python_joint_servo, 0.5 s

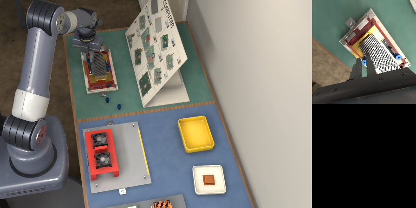R joints -60 44 81 0 55 -5, 308 425 878, 0 0 -100, 91 -42 0, 14. Torso joints 484. Base. Camera 236 -845 2269, 17 57 -80, 98 -21 6
arm.servo_j([-1.042, 0.775, 1.411, 0.002, 0.953, -0.092])
arm.gripper.move(0.014)
torso.move(0.484)
base.move(0.000, 0.000, 0.000)

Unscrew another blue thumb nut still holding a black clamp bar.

arm.servo_j([-1.051, 0.768, 1.423, 0.003, 0.950, -1.210])
arm.gripper.move(0.010)
